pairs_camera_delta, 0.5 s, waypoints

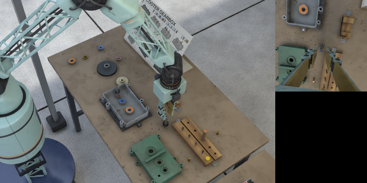R 137 101 1705, 0 60 80, 84 -44 33, 31. Camera 1547, 0 -60 -80

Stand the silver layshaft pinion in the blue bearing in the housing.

position x=+1 y=+22 z=+28 rotation rx=-0.3 ry=-0.2 rz=-0.3
